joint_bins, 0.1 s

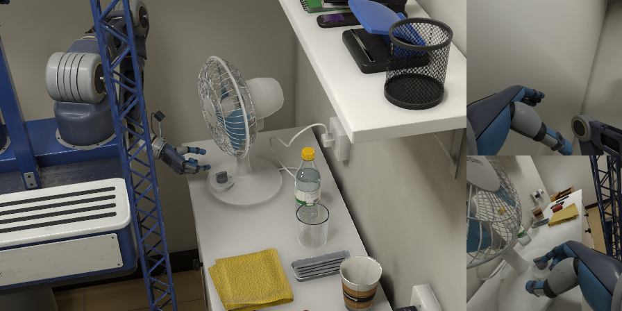R joints 20 89 -9 139 75 -63 142, 244 -417 84, 12 -95 -27, -98 -7 -20, 26, tips 12 12 104, 12 66 105, 5 37 62, -9 33 56. L joints 41 27 17 137 87 90 -97, 543 65 451, -19 -97 -15, -89 24 -40, 81, tips 13 10 103, 18 -89 104, 3 -89 105, -11 -90 102. Torso joints 674. Camera -1268 -312 1255, 79 -10 -61, -16 -98 -6

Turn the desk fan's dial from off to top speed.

123 133 126 129 128 130 128 85 128 128 128 128 129 128 128 128 128 128 128 128 128 126 128 128 128 128 130 255 128 128 128 128 128 128 128 128 128 128 128 128 126
